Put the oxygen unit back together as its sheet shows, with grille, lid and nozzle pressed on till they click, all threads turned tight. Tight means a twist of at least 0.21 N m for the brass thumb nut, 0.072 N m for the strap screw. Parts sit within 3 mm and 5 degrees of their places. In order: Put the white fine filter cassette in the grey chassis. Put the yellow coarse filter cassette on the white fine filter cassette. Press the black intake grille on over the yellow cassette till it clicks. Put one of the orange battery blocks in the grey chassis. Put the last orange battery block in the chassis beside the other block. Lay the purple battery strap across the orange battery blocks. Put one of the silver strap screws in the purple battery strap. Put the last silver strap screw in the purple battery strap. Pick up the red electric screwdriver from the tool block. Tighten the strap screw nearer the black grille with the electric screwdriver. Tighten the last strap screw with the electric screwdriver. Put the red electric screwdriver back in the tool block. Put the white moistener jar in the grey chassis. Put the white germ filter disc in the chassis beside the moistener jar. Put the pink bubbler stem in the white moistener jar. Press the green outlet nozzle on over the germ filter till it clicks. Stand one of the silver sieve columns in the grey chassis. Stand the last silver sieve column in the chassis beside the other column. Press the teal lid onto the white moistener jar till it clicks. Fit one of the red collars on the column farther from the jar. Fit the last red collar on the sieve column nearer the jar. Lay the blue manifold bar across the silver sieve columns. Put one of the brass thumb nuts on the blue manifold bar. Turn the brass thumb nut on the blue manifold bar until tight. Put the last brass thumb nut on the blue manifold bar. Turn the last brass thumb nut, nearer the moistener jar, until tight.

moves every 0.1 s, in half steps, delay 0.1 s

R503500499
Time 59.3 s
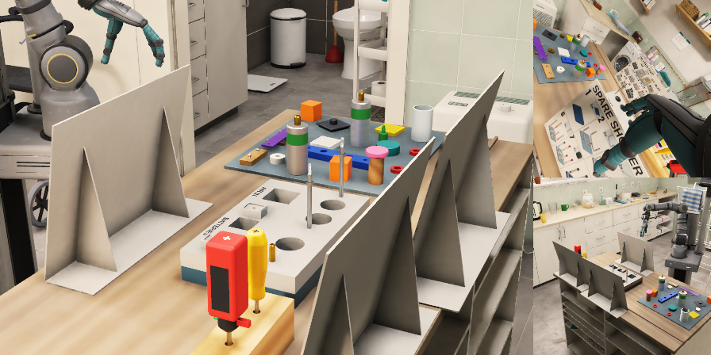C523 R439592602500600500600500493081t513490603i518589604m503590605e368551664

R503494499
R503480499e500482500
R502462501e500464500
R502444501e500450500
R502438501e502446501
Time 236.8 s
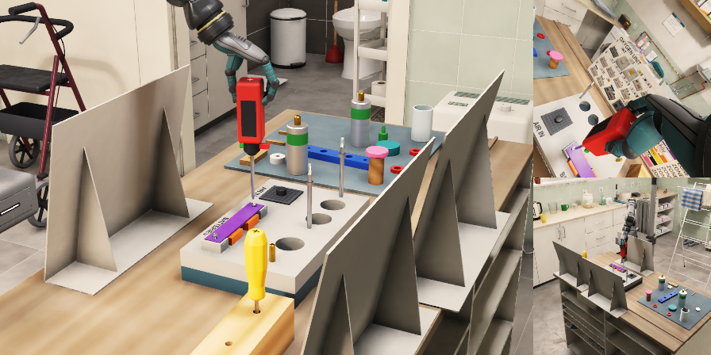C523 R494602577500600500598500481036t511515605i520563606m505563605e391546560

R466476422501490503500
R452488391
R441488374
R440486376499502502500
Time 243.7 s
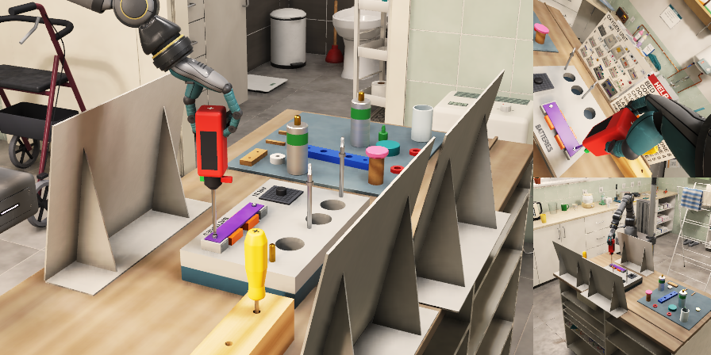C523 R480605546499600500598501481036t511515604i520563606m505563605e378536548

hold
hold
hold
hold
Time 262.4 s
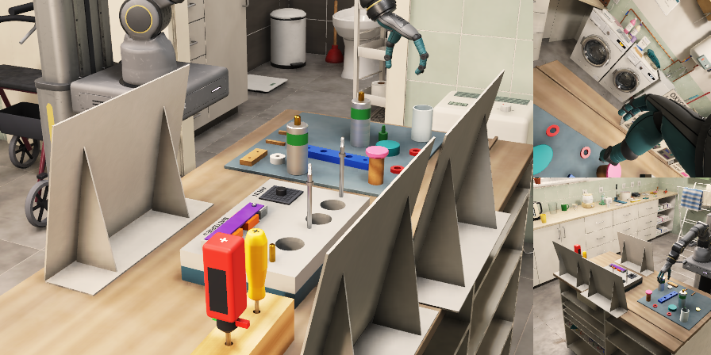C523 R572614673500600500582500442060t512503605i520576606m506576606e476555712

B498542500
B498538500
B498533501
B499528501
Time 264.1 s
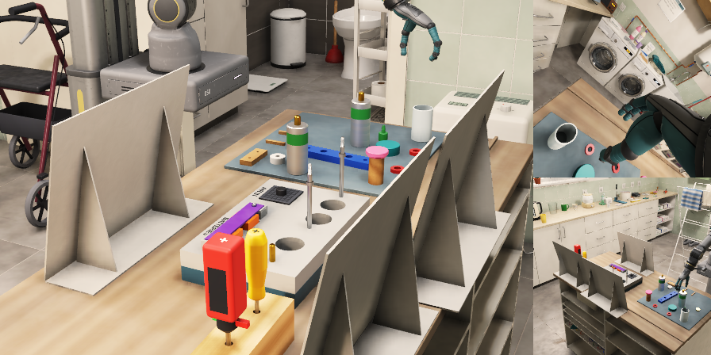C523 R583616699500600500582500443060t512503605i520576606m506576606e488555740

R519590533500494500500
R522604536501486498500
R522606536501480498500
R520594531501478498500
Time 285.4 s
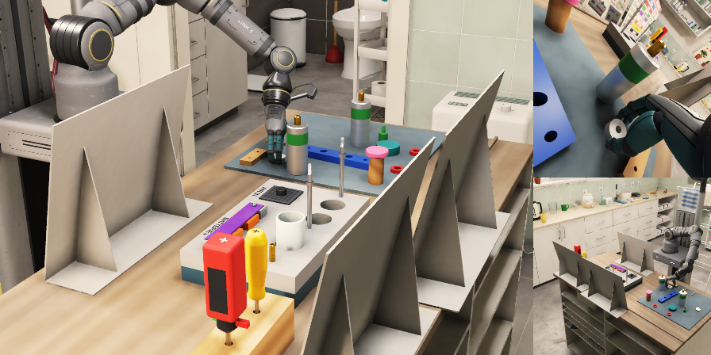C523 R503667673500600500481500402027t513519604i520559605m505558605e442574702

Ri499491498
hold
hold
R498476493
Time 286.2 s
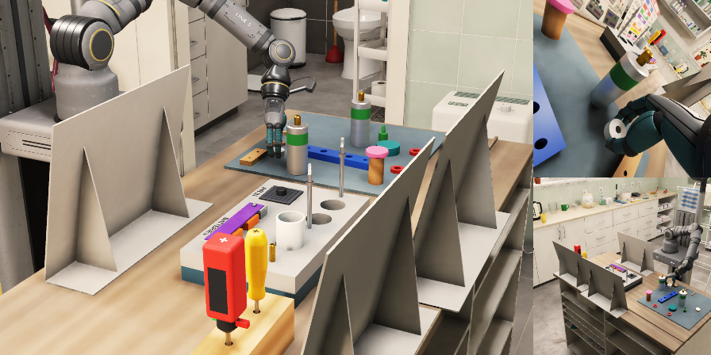C523 R502661671501600500483500402027t513519604i521558605m506558605e440569701

R464452377500482500500
R469458368500480500500
R474462366500478500500
R480464364500478500500
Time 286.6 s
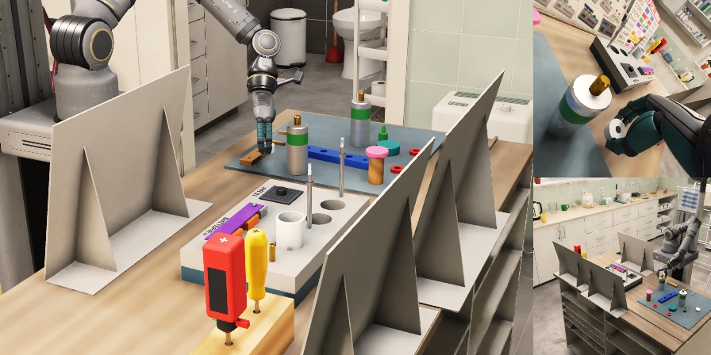C523 R497653653501600500492500400027t513519604i521558605m506558605e436558696

R482466362500478500500t502517496m499492497
R487468362500478500500
R489468361498478499500
R494470360498478499500
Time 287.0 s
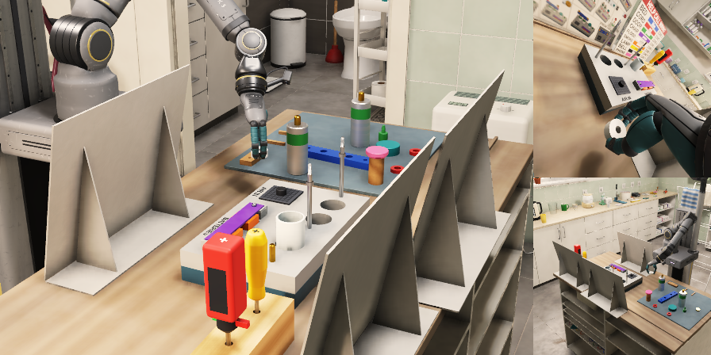C523 R494647631501600501505501400027t513519604i521558605m505558605e437551687

R496470359498478499500
R501472359501478498500
R503472360501478498500
R505472358499478497500
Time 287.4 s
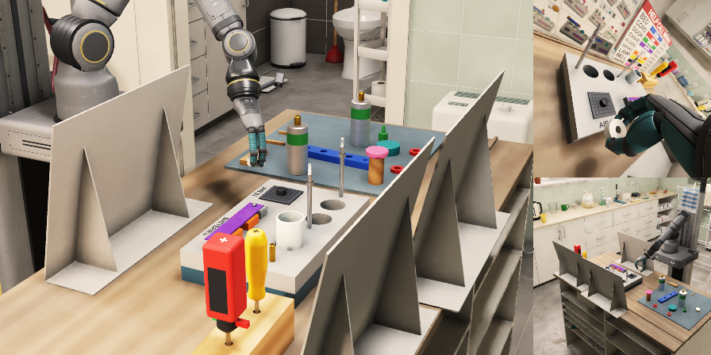C523 R494642608501600501518500402027t513519604i521558605m505558605e441546674

R507474359499478497500
R510476358498478499500
R512478359500476500500
R514478358501476498500
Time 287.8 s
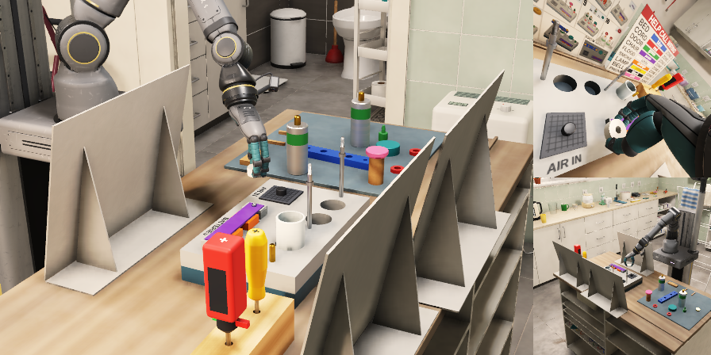C523 R495639586501600501530501405027t513519604i521558605m505558605e443544656

R517480356501478498500
R519484357500478496500
R520490358499478497500
R522498360501476498500
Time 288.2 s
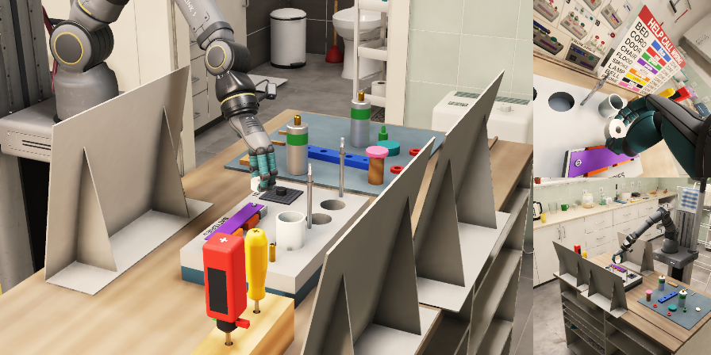C523 R498636563501600501542501409027t513519604i521558605m505558605e442546635

R524508366501478498500
R521524384501482496500
R517538410501486496500
R513544445
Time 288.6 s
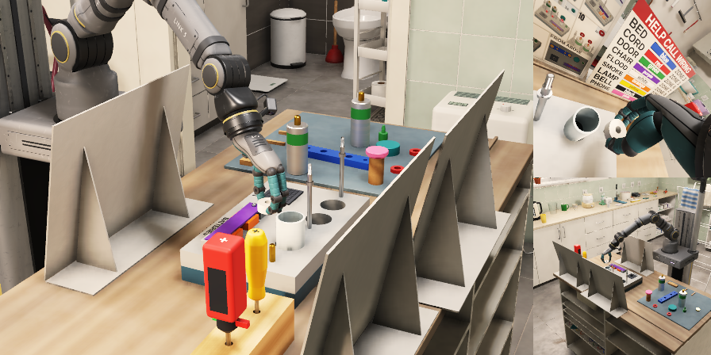C523 R501636541500600501553501415027t513519604i521558605m505558605e440556616

R507542475501494498500
R503532493
R503520499
R502512501
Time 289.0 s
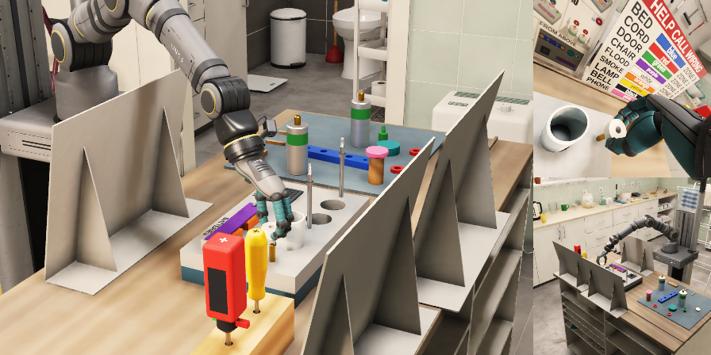C523 R503643534501600502557501418027t513519604i521558605m505558605e440564609

hold
hold
hold
hold
hold
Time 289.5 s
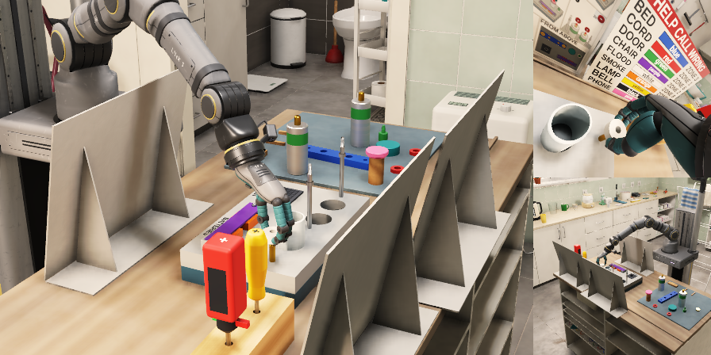C523 R503644534502600502557501418027t513519604i521558605m505558605e440565609

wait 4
Rt502517496i498490498
R499500502
hold
hold
hold
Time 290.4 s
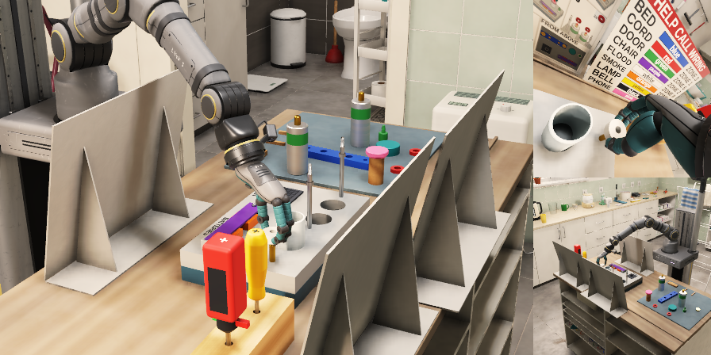C523 R503644534502600502557501418027t513519605i520558606m505557605e440565609

R497504501498502499500
R497510501496502499500
R497512501
R497514501
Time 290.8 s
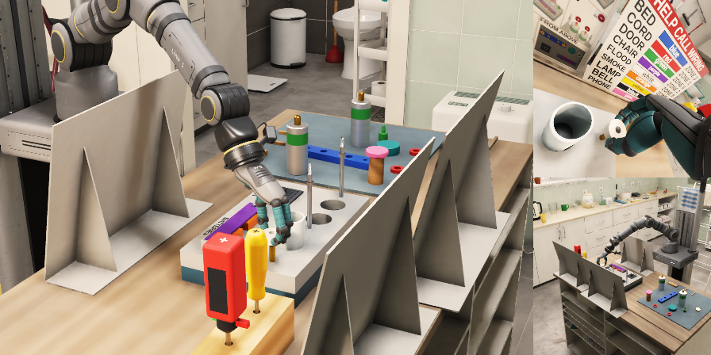C523 R503645534502600501556499417027t513519605i520558606m505557605e441564609

R498512499
R500512500
hold
R500504500
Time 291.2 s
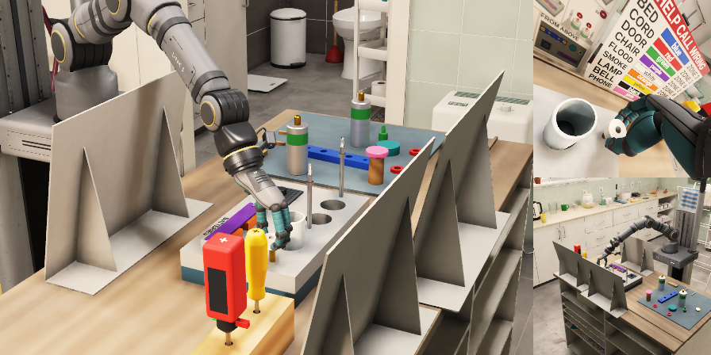C523 R503647534502600500556499417027t513519605i520558606m505557605e441565609

hold
hold
R500512500
R500524500
R500534500
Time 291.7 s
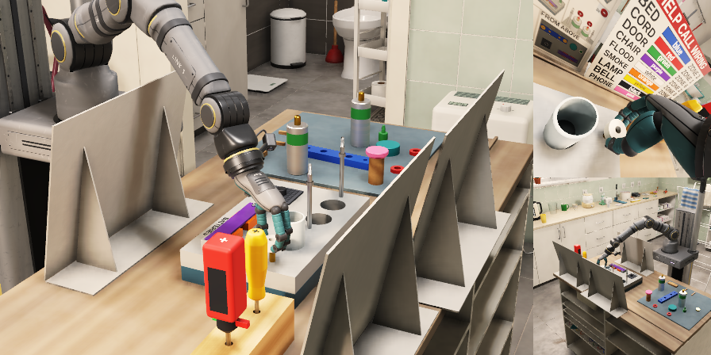C523 R503649534502600500556499417027t513519605i520558606m505557605e441565609

R500534500
R500524500
hold
hold
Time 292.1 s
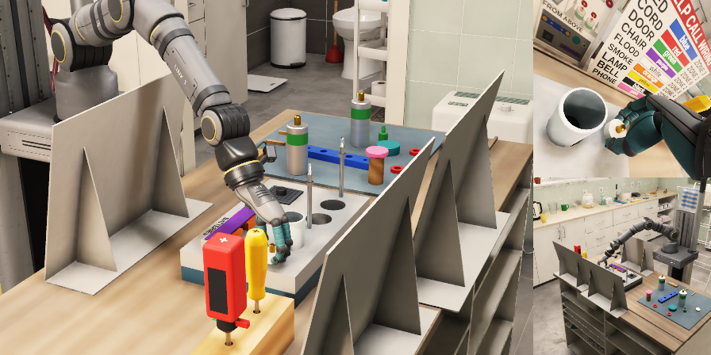C523 R503654534502600500556499417027t513519605i520558606m505557605e442568608

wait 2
Rt500509498i499495499m500496499
Rt500499500i500499500m500499500
Ri500501500m500501500
Rt500499500i500502500m500502500
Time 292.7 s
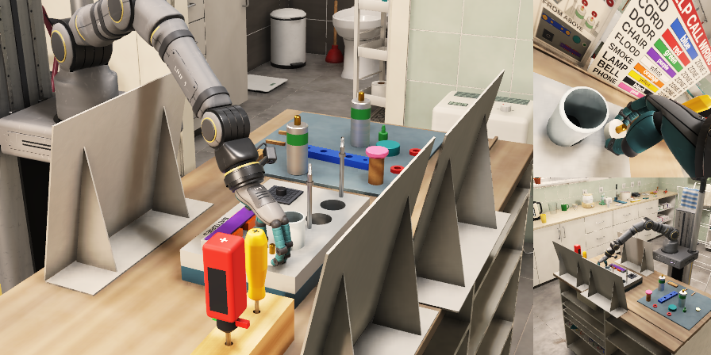C523 R503654534502600500556499417029t513517605i520559606m505558605e442568608

Rt500499500i500502500m500502500
Rt500498500i500503500m500503500
R498500499t500496500i500505500m500505500
Rt500497500
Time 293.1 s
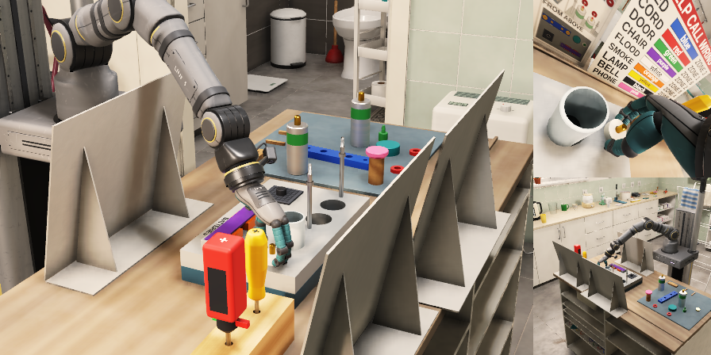C523 R503654534502600500556499417034t513515605i520562606m505561605e442568608

Rt500499500
hold
R500486500t500496500i500504500m500505500
R502460501t500491500i500509500m500510500
R508430512500494500500t500491500i500509500m500510500
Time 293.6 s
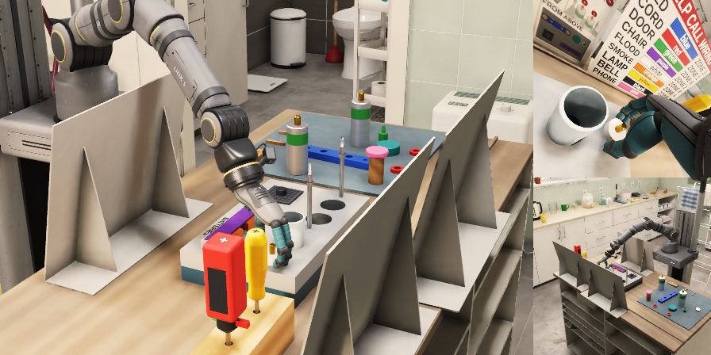C523 R502654534502600500556499417040t513513605i520566606m505565605e442568608

R518406532500486500500
R533404560500476500500
R547418589500468500500
R559442608502466501500t500499500
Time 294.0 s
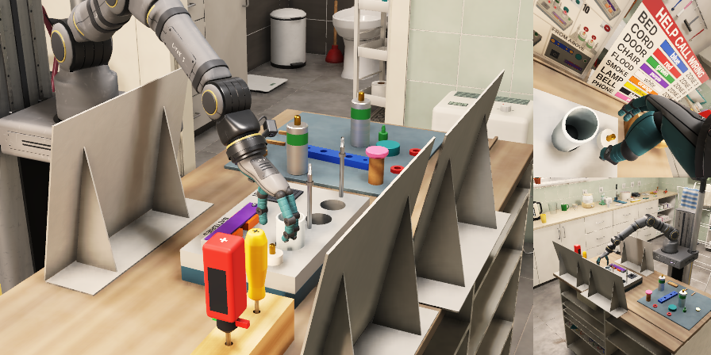C523 R505641538502600500561499421058t513504605i520575606m505575605e440561611

R563462621501466503500
R564476628501470503500
R567484633502472501500
R565492632502476501500
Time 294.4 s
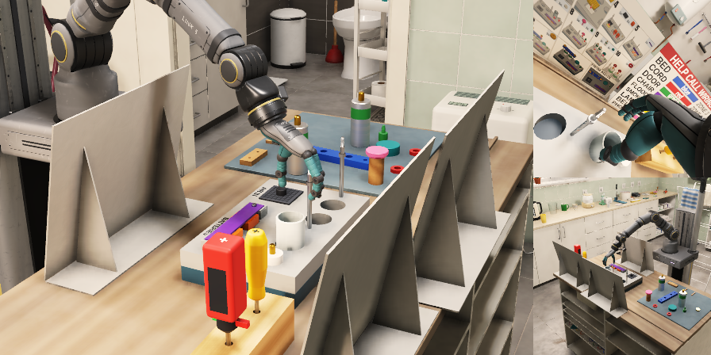C523 R515633557502600501575499434059t513503605i520575606m505575605e439553618

R565498632500478500500
R563500631500480500500
R562504633500482500500
R562506633501484503500
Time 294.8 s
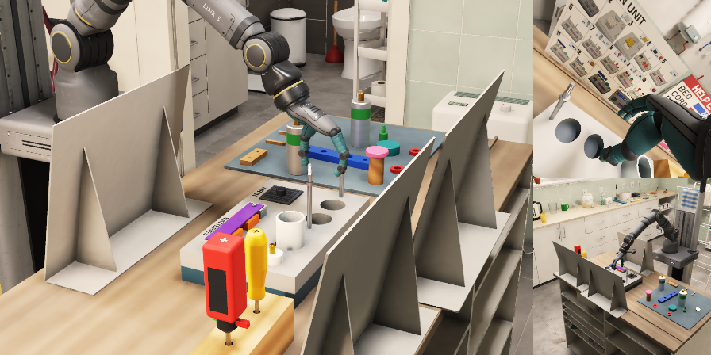C523 R525632579501600501583499444059t513503605i520575606m505575605e442550627

R562508633501486503500
R563510631499488502500
R563512631500490500500
R560514633500492500500
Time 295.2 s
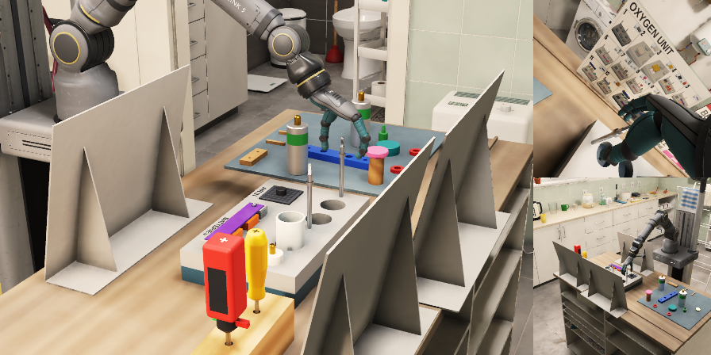C523 R536634600500600501587500451059t513503605i520575606m505575605e447550637

R560516633500492500500
R560520633
R559526632500494500500
R555532624
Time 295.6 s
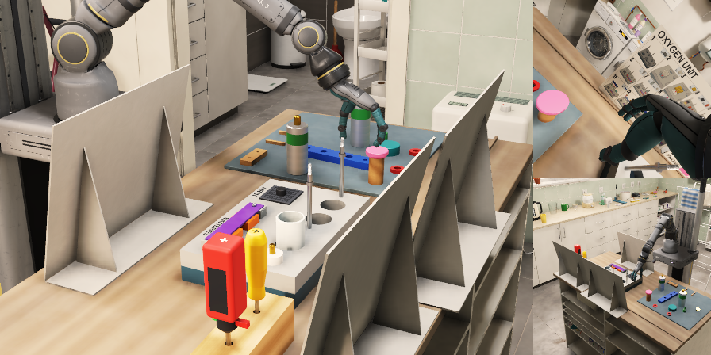C523 R546636622500600501589501455059t513503605i520575606m505575605e453553648

R548536609500496500500
R537538583
R523538552
R510532525
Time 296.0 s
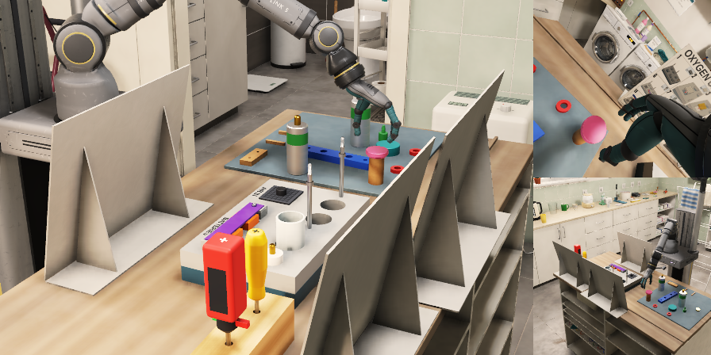C523 R554642641499600501590501457059t513503605i520575606m505575605e459561657

R503524510
R501514503
hold
hold
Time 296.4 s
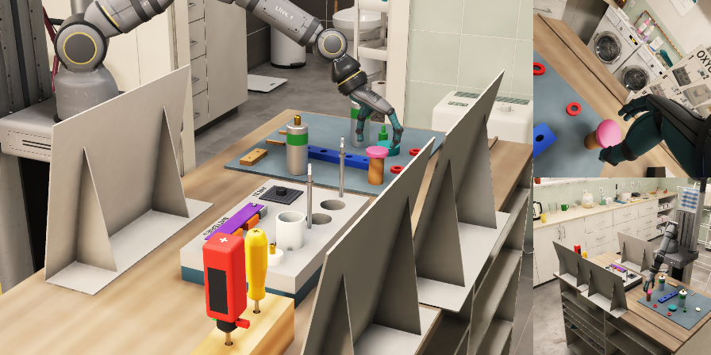C523 R555646644499600501590501457059t513503605i520575606m505575605e461564660

hold
R499500497
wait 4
R499498497
hold
hold
R500508496
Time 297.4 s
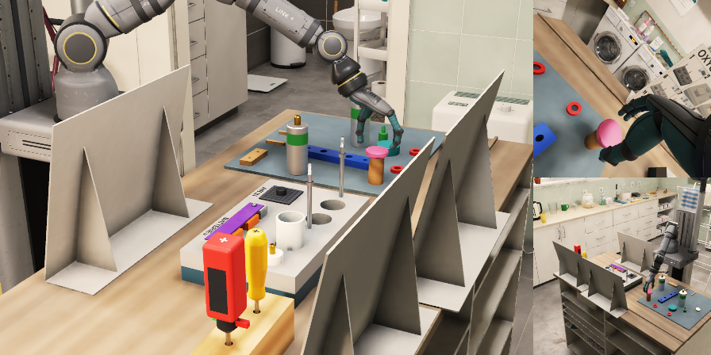C523 R555647644500600501590501457059t513503605i520575606m505575605e461564659

R500516496499500497500
R500522496
R499522497
R499516497
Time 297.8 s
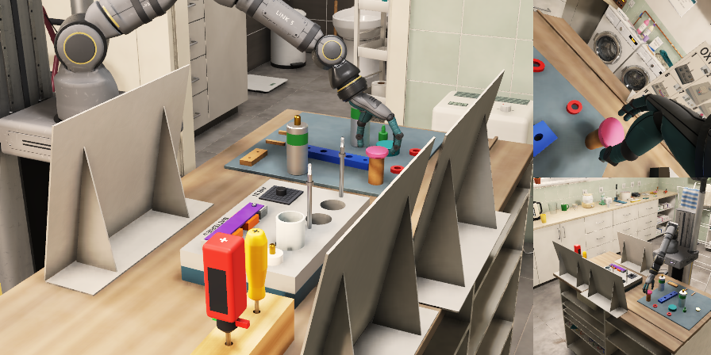C523 R555649644500600500590500457059t513503605i520575606m505575605e462565660

hold
hold
Rt500502500m500497500
Rt500504500i500498500m500495500
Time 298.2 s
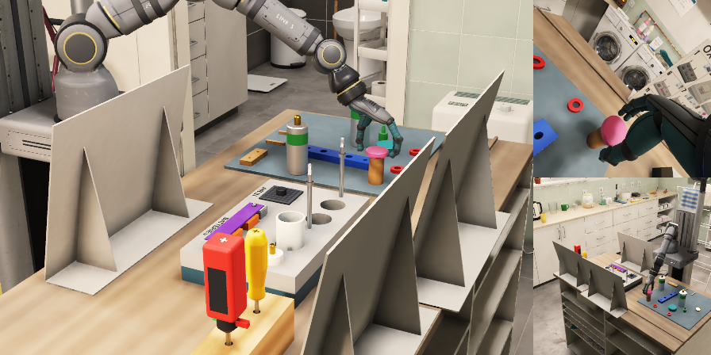C523 R555651643501600500590500457059t513503605i520575606m505575605e462566660

Rt500504500
Rt500504500i500498500m500495500
Rt500504500i500498500m500495500
Rt500504500i500498500m500495500
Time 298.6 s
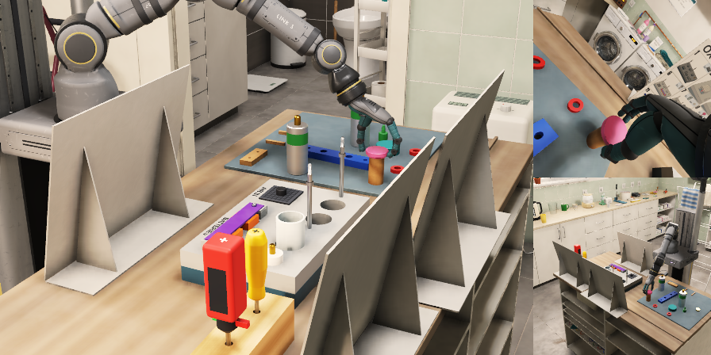C523 R555651643501600500590500457051t513508605i520573606m505569605e462566660

Rt500504500i500497500m500495500
Rt500504500m500495500
Rt500499500i500497500m501500500
Ri500497500
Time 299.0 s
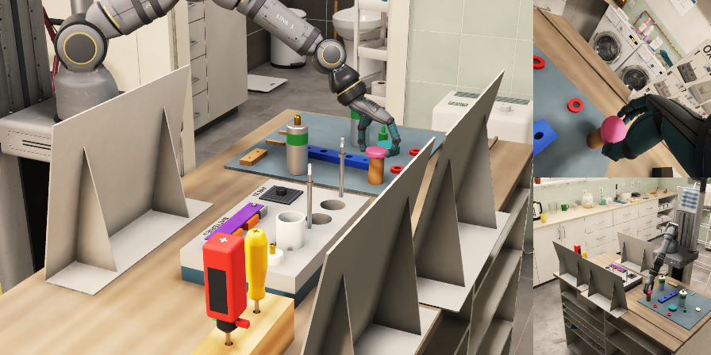C523 R555651643501600500590499457045t513510605i520570606m505565606e462566660

Ri500496500
Ri500495500
Ri500495500
Rt500501500i500499500m500499500
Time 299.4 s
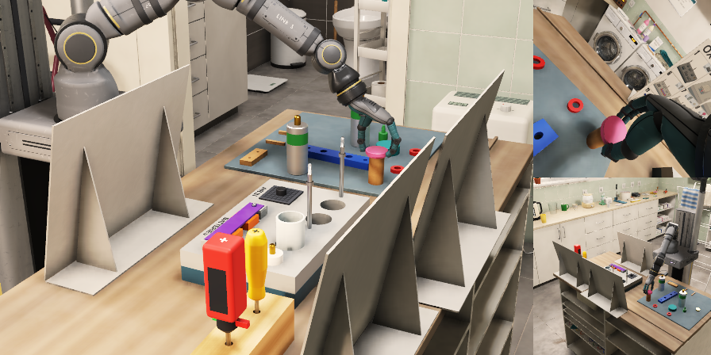C523 R555651643501600500590499457045t513509605i520566606m506566606e462566660

Rt500507499i500497499m499496499
Rt500514498i499494498m499493498
Rt501517498i499491499m500492498
Ri499492499
Rt501517498i499490499m500491498
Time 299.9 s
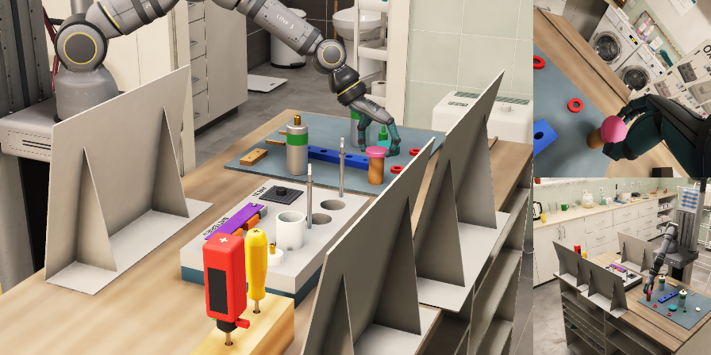C523 R555651643501600500590500457041t513511604i520565605m505565605e462566660

hold
Rt501514498i499491498m500492498
Rt501511499i500493499m500494499
hold
R498488499
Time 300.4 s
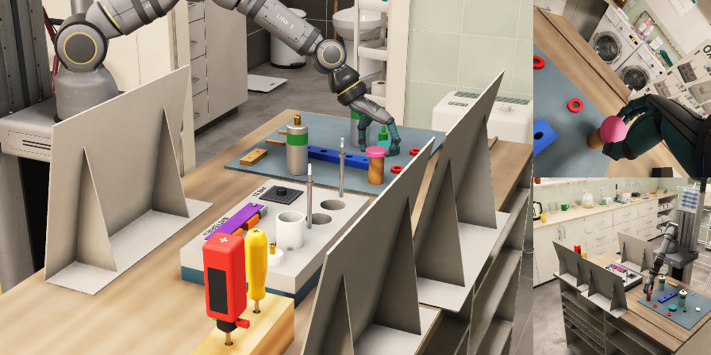C523 R555651643501600500590499457041t513511605i520565605m505564605e462566660

R498468499i499493499
R498442499
R498420499
R483410487500502500500
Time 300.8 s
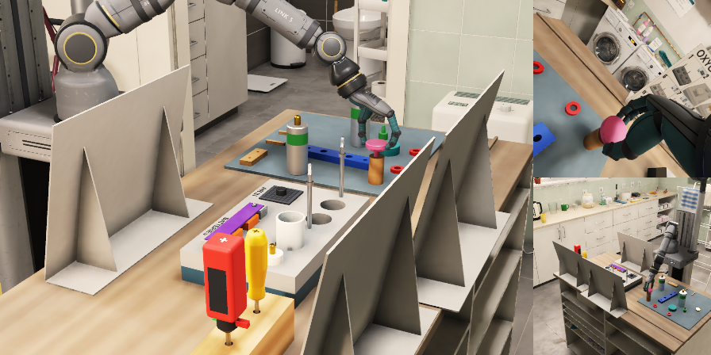C523 R555646644501600500590499457041t513511605i520565605m505564605e461564660

R458412465499506502500
R431422439499512502500
R411436419502516501500
R406448406502520501500t501514498i499492499
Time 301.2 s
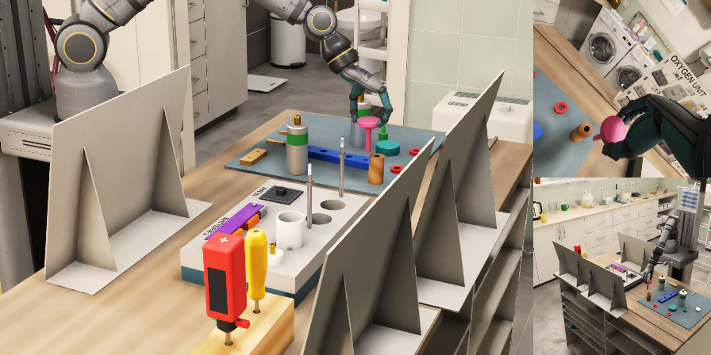C523 R549632638501600500588499453041t513511605i520565605m505564605e454554658

R405458397502522501500t501516498m500493499
R408464389499524502500t501518497i499491499m500492498
R412468385499526502500
R418470379499526502500
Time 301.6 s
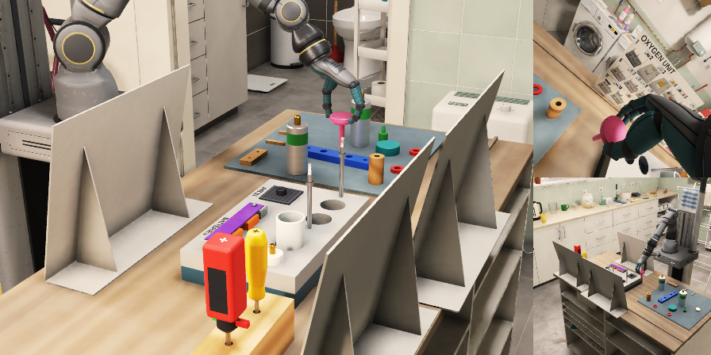C523 R534625621501600500582499443041t513511605i520565605m505564605e444544654

R424474374502528501500
R431476373502530501500t500512499i499493499m500495499
R434480370500532500500
R442484366500532500500
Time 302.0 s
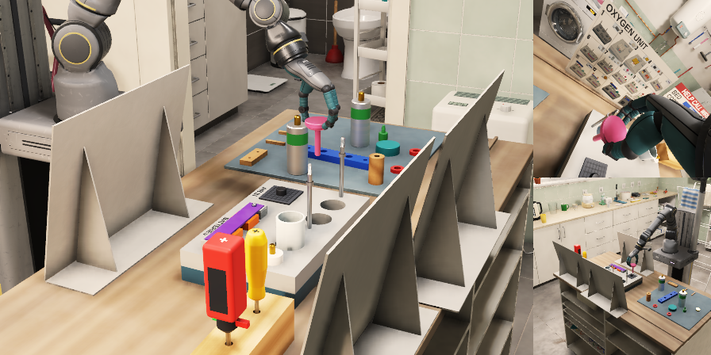C523 R521621601501600501572500431041t513511605i520565605m505564605e438540649

R448486362500532500500
R455490361500534500500
R462494359500536500500
R469498357500536500500
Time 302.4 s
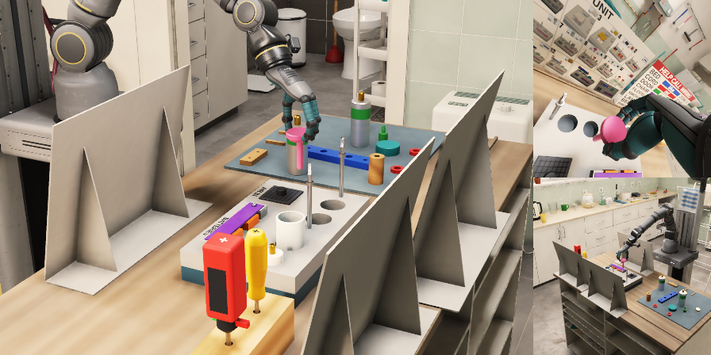C523 R513619579501600501558500418041t512511605i520565605m505564605e438541643

R477504354500538500500
R485524366500534500500t501514498m500494498
R493552386498530499500t501515498i499492499m500493498
R499578420498522499500t502517497i499491499
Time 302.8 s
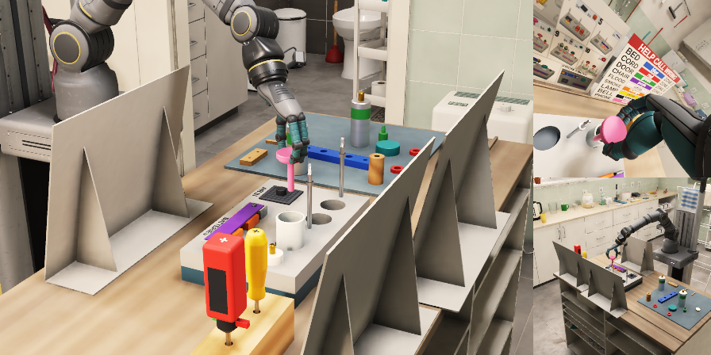C523 R510621556501600501540501408041t512511605i520565605m505564605e444548634

R500592455t502518497m500492498
R501588481
R500570494t501517497
R499548497t500512499i499493499m500495499
